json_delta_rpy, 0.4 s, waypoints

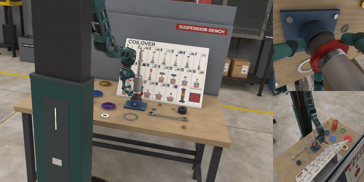R 437 -136 81, -15 -48 -86, -26 -82 51, 74, tips 0 -34 150, 44 25 152, -44 25 153. Base. Camera -982 -560 692, 89 26 -37, 31 -95 9

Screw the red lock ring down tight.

{"arm": {"position": {"x": 5.1, "y": -2.2, "z": -0.1}, "rotation": {"roll": 0.1, "pitch": -0.1, "yaw": -13.4}, "grip": 0.68, "thumb": {"thumb_x": 0.0, "thumb_y": -24.4, "thumb_z": 2.0}, "index": {"index_x": 7.6, "index_y": 4.4, "index_z": 0.1}, "middle": {"middle_x": -7.1, "middle_y": 4.1, "middle_z": -0.1}}, "base": {"forward": 0.1, "left": 0.0, "turn_left": 0.0}}
